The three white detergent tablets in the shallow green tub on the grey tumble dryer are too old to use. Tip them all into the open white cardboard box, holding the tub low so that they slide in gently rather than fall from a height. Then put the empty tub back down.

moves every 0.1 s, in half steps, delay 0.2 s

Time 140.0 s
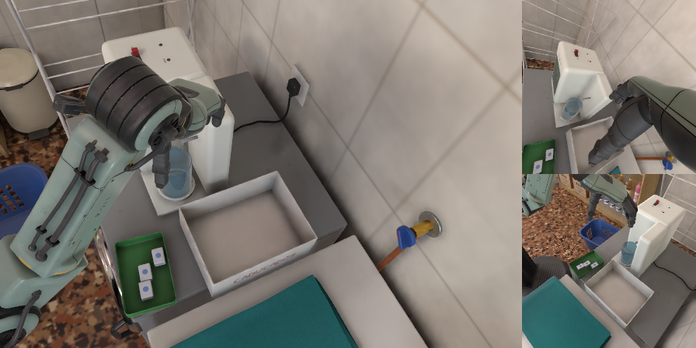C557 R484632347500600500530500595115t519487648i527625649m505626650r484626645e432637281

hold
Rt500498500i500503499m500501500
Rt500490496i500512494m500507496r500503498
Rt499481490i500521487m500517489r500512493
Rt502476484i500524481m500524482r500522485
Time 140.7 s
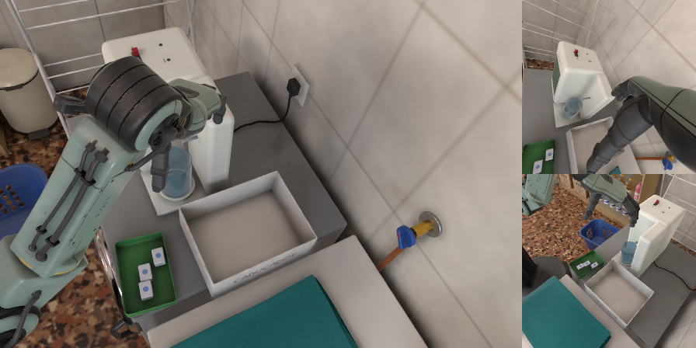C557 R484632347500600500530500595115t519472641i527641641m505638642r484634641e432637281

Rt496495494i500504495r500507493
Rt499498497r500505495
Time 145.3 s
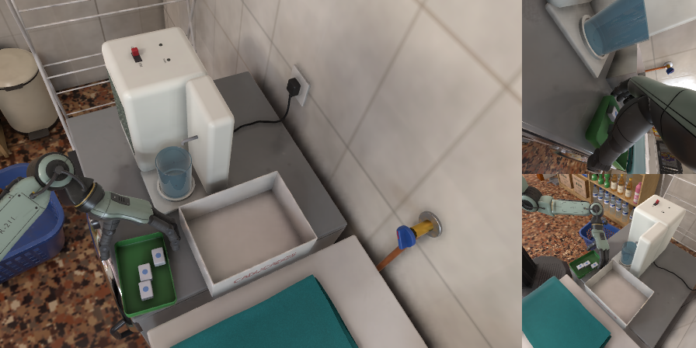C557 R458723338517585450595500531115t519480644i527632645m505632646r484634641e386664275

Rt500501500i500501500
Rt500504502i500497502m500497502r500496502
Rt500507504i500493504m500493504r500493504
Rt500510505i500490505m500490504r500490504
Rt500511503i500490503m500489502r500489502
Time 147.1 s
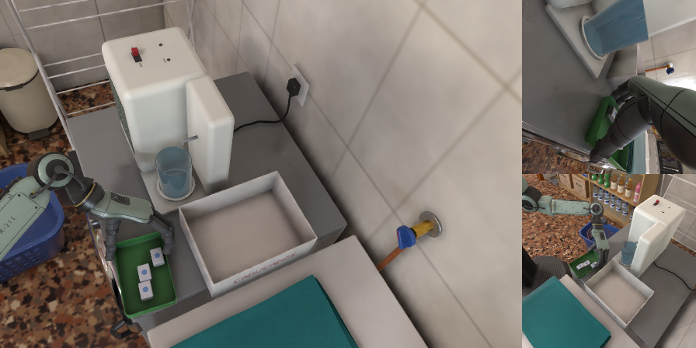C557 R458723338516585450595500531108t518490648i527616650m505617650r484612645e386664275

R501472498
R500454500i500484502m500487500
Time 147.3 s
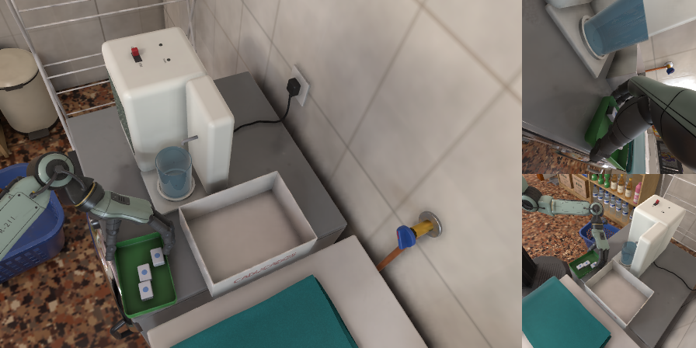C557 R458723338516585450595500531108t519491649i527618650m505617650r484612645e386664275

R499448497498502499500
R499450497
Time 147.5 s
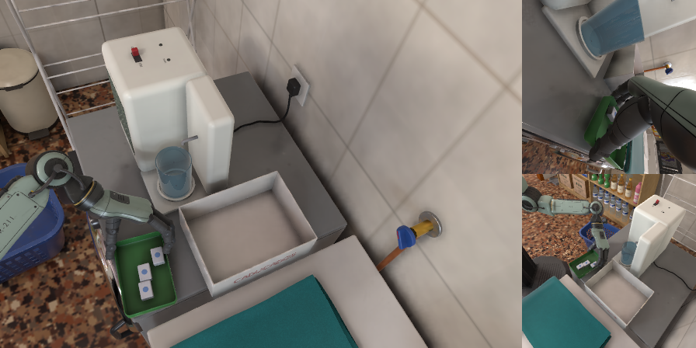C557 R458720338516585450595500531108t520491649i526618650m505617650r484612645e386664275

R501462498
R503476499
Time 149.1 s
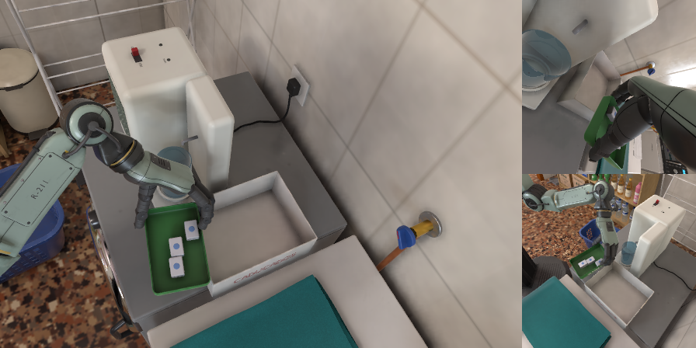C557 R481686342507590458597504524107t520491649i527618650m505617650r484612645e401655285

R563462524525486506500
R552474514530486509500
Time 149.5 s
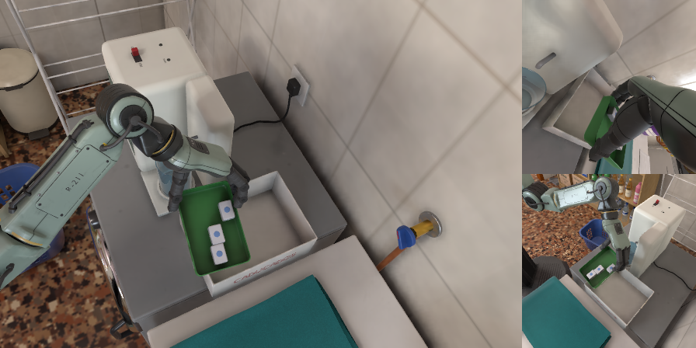C557 R496677348506596472594505535107t520491649i527618650m505617650r484612645e412647288

R529494502535492513500
R529500499534492514500
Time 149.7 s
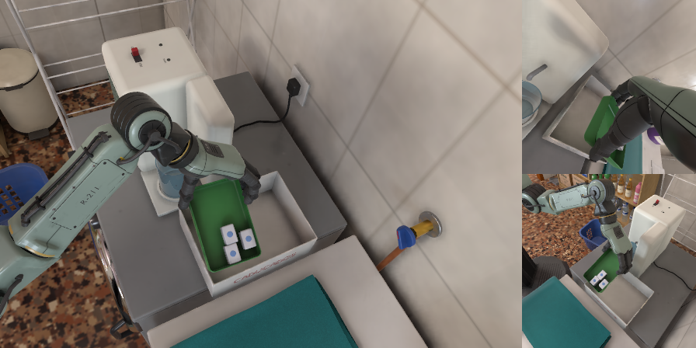C557 R500675349502599484592505539107t519491649i527618650m506617650r484612645e416647286

R525506494533496516500
R521508492534498514500
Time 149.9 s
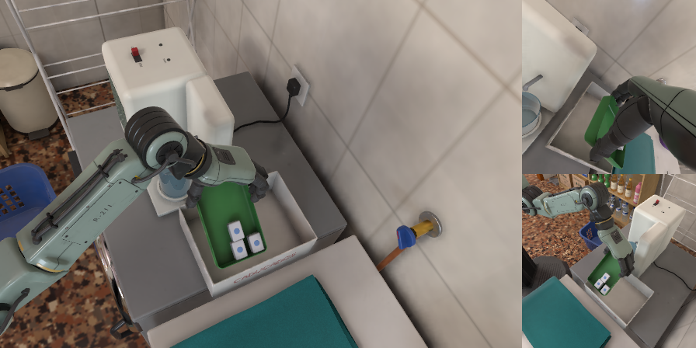C557 R504674350497600497590504543107t519491649i527618650m506617650r484612645e419647282

R519512488534498514500t500527504m499486500
R516514486534498517500
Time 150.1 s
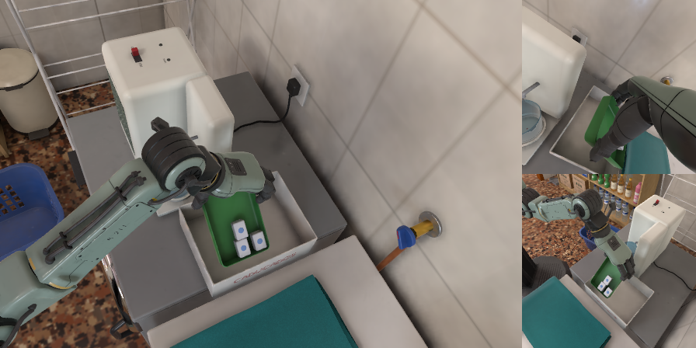C557 R506675350491599509589504545107t518491649i527618650m506617650r484612645e422647279

R514516485534500517500
R514522483533502516500
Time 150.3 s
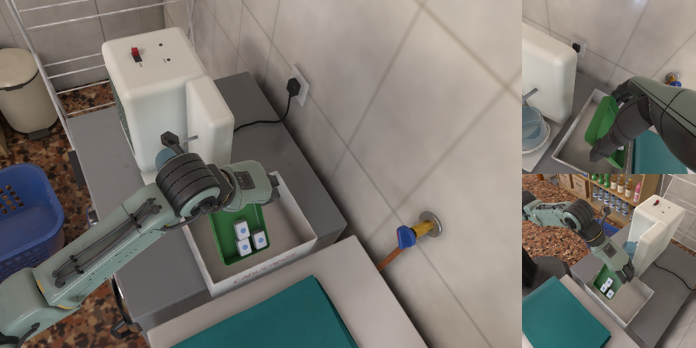C557 R508676349485596521589504546107t518491649i527617650m505617650r484612645e424648274

R510526480533502516500
R507528478533502516500
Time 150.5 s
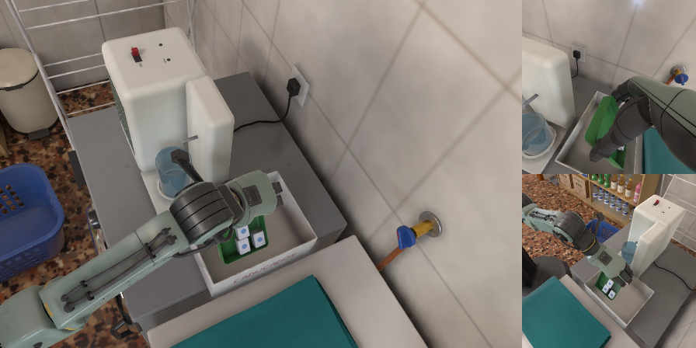C557 R510678348479592534588504547107t518491649i527617650m505617650r484612645e425649270

R505526477533504516500
R505526477534504514500t501527504
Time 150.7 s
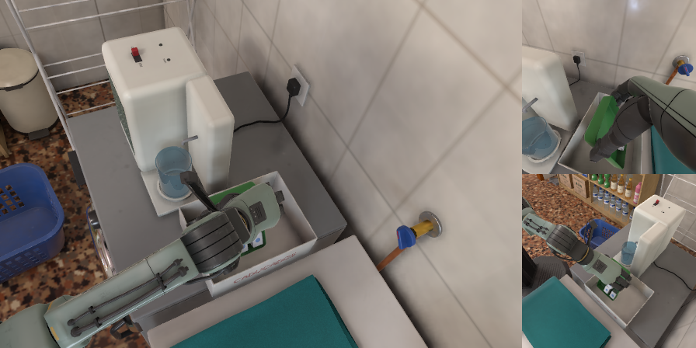C557 R511680347473585545588503547107t518491649i527617650m505617650r484612645e426650266

R505524477534504514500
R505524477531506515500
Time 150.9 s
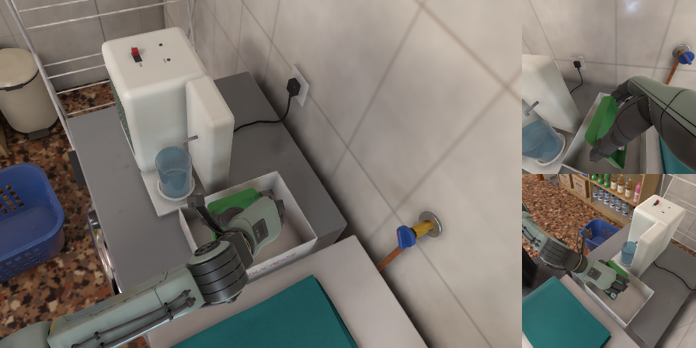C557 R511683345470580553589503546107t518491648i527617650m505617650r484612645e426652262

R505520477527506513500
R504514479526506512500
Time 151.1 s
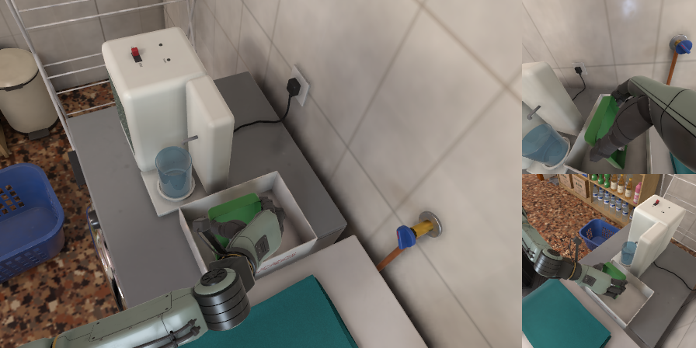C557 R512685342466568565589502545107t519491649i527617650m505617650r484612645e425653258

R503512481524506511500
R502512482524506511500
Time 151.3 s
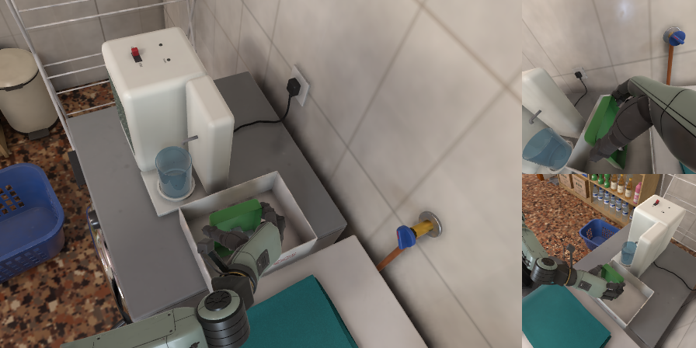C557 R512687341464561571590502544107t519491649i527617650m505617650r484612645e425654256

R501510484522506510500
R502508485521506508500
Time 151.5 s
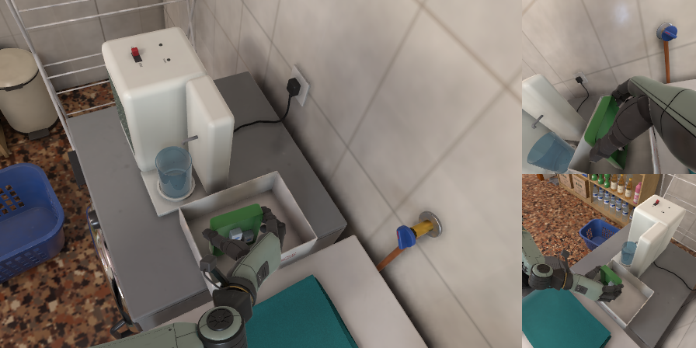C557 R513688339464550578591501541107t519491649i527617650m505617650r484612645e425655254

R502508485521506508500
R501506487521506508500
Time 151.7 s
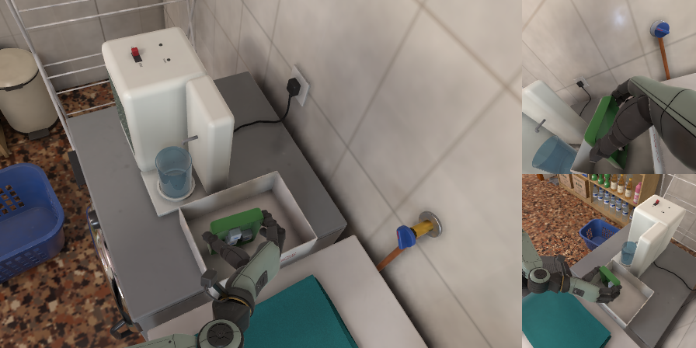C557 R513689337464542583592501539107t519491649i527617650m505617650r484612645e425655252

R500506486522506507500
R500504486522506507500
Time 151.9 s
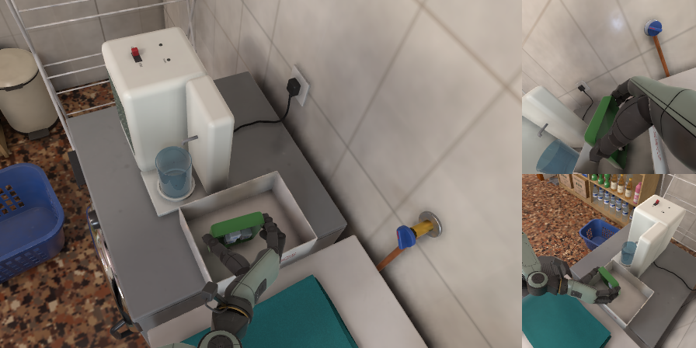C557 R513689336465534587593501537107t519491649i527617650m505617650r484612645e425655251

R500504488517506506500
R501502491513504506500t502526504i500485502m500486501
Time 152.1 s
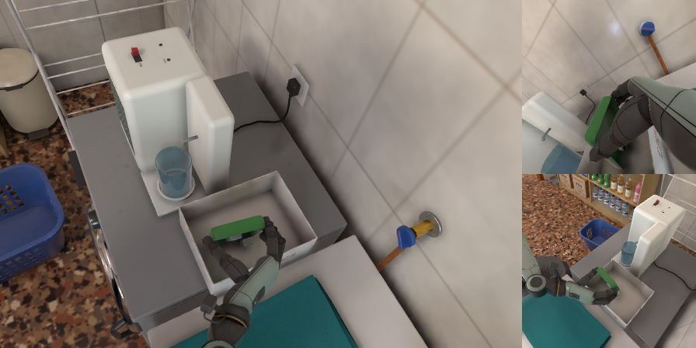C557 R513690334466526590594500535107t519491649i527617650m505617650r484612645e425656250

R499502494510502504500
R499500497506502502500
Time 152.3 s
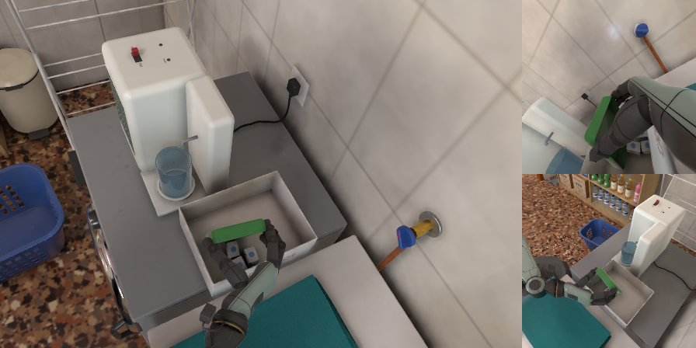C557 R513689333467521592594500534107t519491649i527617650m505617650r484612645e425656249

hold
hold
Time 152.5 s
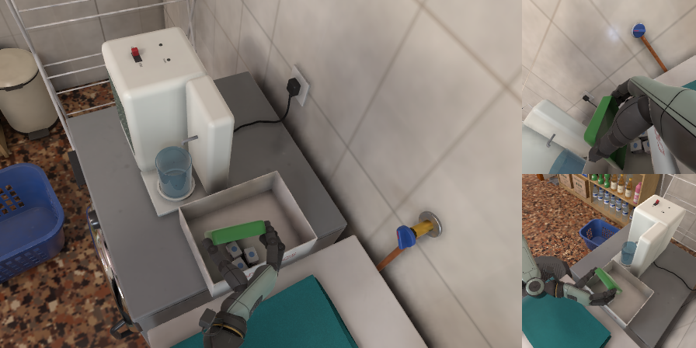C557 R513690332468516593595500533107t520490649i527617650m505617650r484612645e425655249

R499498502496498500500
R500494507490496496500t499526504
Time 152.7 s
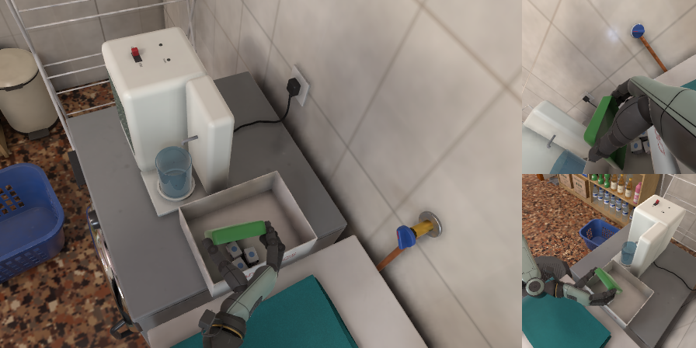C557 R513690332468515594595500532107t520490649i527617650m505617650r484612645e425656249

R499482513481494493500
R497470519472492492500
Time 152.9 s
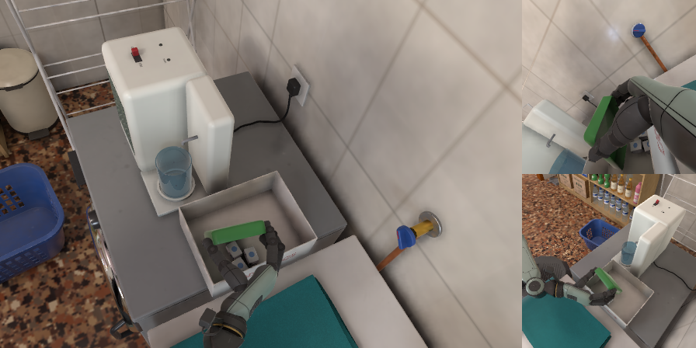C557 R513689333467518593594501533107t520490649i527617650m505617650r484612645e425656249

R498462522469490490500
R497460524468490487500
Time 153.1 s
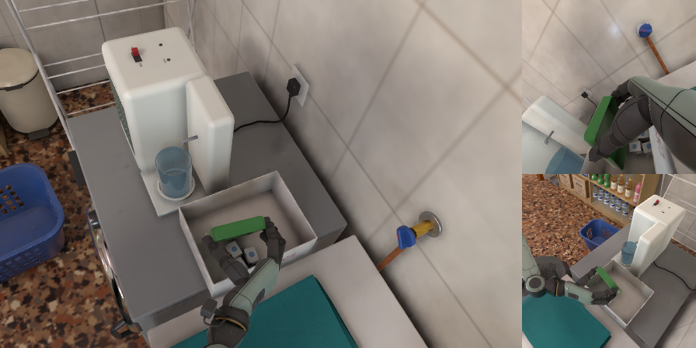C557 R513687334466527590593501536107t520490649i527617650m505617650r484612645e424656250

R497468524468492487500
R497478524468492487500
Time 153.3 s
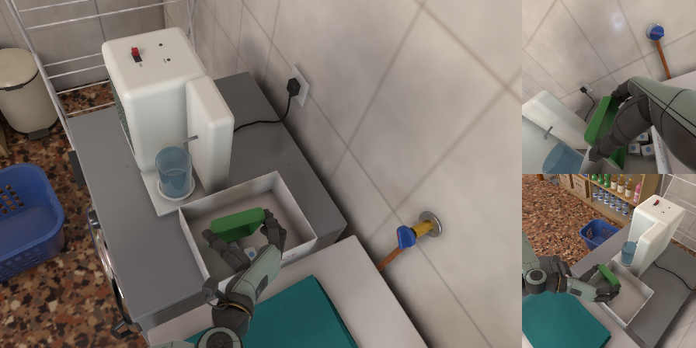C557 R513685336464536586592501538107t520490649i527617650m505617650r484612645e424656251

R495484523468492487500
R494486525467492484500
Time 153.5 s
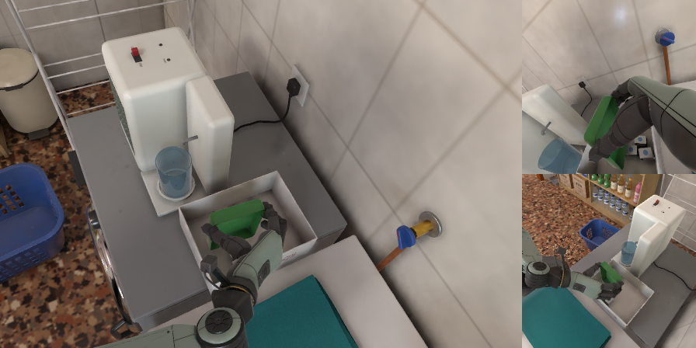C557 R512681339464551578591502541107t520490649i527617650m505617650r484612645e424655253

R494490525467494484500
R492490523469494485500
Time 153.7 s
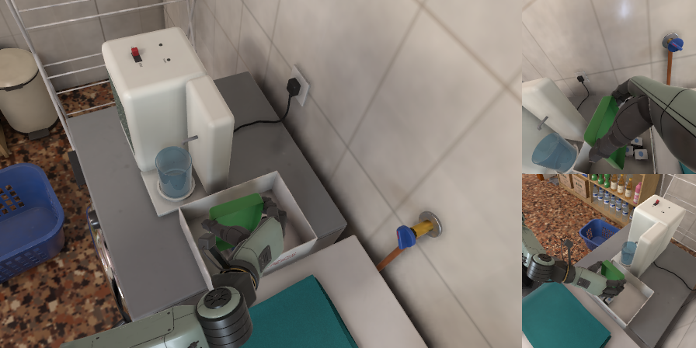C557 R512680341464562570590503544107t520490649i527617650m505617650r484612645e425654255

R492488523469494485500
R492488523467496484500
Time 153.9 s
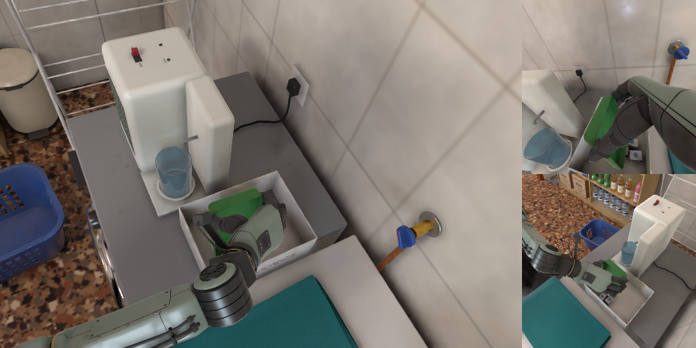C557 R511680344467573560589503545107t520490649i527617650m505617650r484612645e426653259

R490488522469498482500
R489486521469498482500t498525504
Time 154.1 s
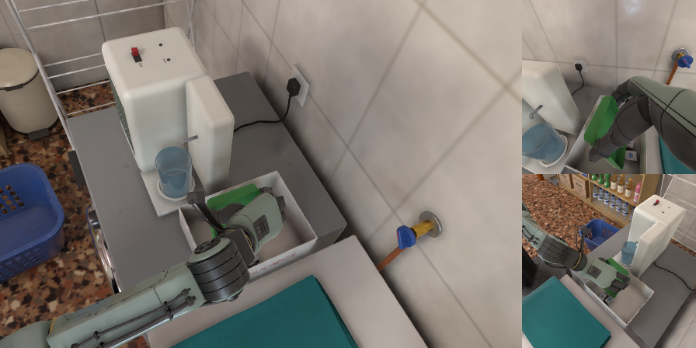C557 R511679345469579553588503547107t520490649i527617650m505617650r484612645e426651262

R486486517467498484500
R485486516467500484500
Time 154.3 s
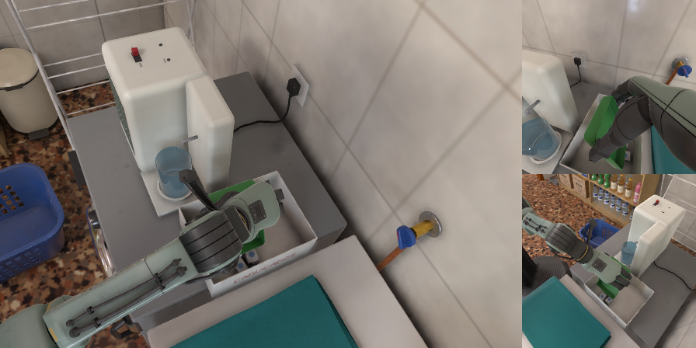C557 R510678347475587543588503547107t520490649i527617650m505617650r484612645e426650266

R483486515467500484500
R478488512467500484500
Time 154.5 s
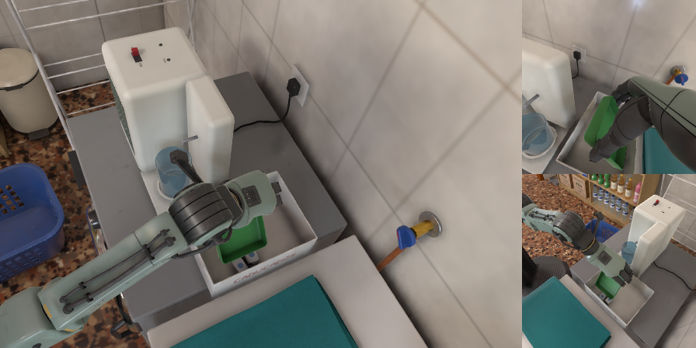C557 R509677349481594528588503547107t519490648i527617650m505617650r484612645e425649270

R475490510467502484500
R474494507467504484500
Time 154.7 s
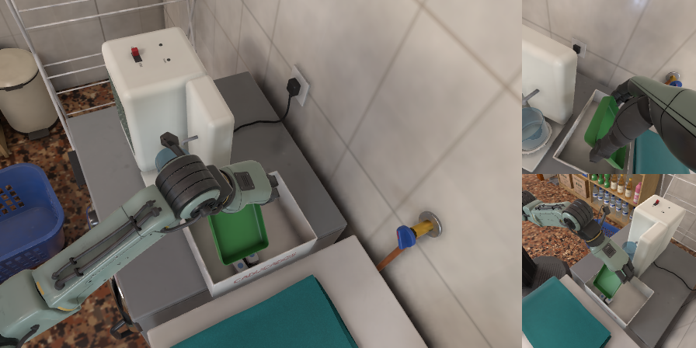C557 R507675350487598517589504546107t518490648i527617650m505617650r484612645e424648274

R472498503467506484500
R468502501466506486500
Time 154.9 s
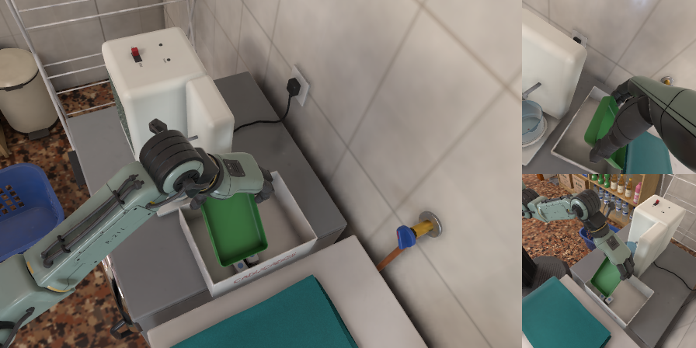C557 R504675350494600505590503544107t518490648i527617650m505617650r484612645e422648278

R466508497468508487500
R463512495468510487500t501525504
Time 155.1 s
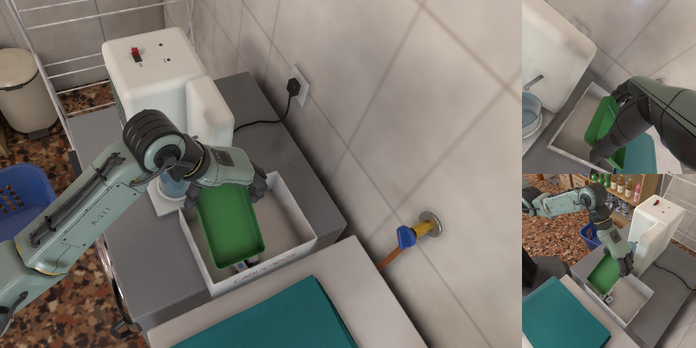C557 R501675350500600492591503541107t518490648i527617650m505617650r484612645e419648282

R453520489467512488500
R441530481469512490500
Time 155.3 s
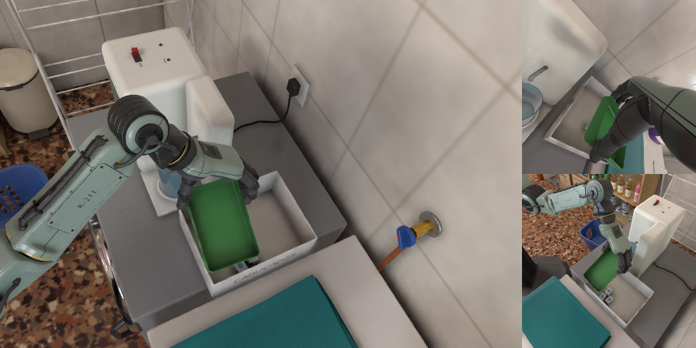C557 R498675349504598481593503537107t518490648i527617650m505617650r484612645e415648285

R431546475478514493500
R422554469487514499500
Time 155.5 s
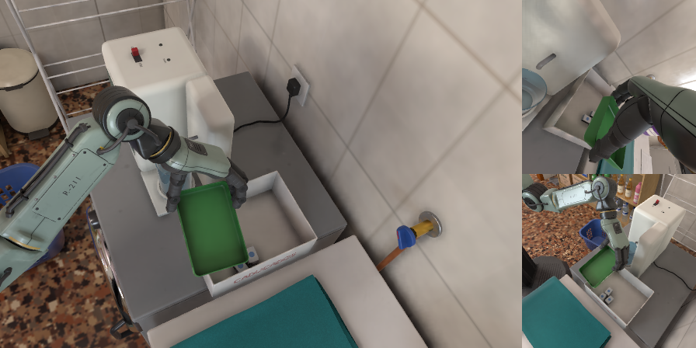C557 R492678347508595469595503532107t519490648i527617650m505616650r484612645e411648287

R421560468490510501500
R421560471489506498500
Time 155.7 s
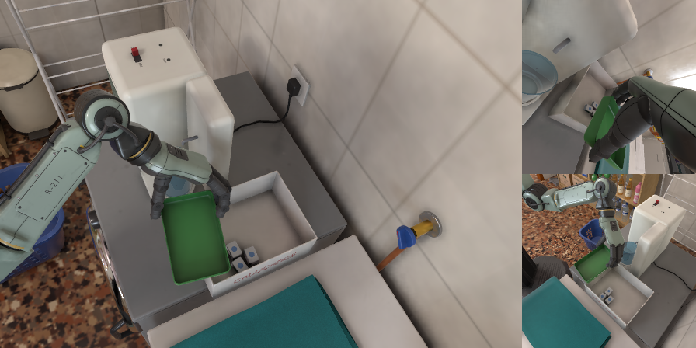C557 R484683344508592462596503527107t519490648i527616650m505616650r484612645e406652287

R422566477485500498500
R425572483481496497500
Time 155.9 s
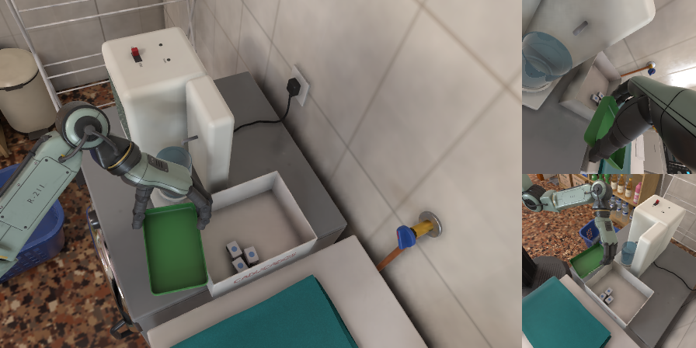C557 R478688341507591460597503524107t520490648i527616650m505616650r484612645e400656284

R441582496483492496500
R461588506488490497500
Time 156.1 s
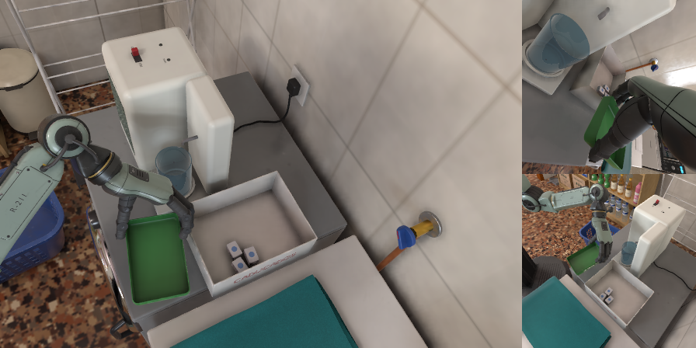C557 R469695338508589455597503524107t520490648i527616650m505616650r484612645e394660280

R480584509491492499500
R492572509496494500500
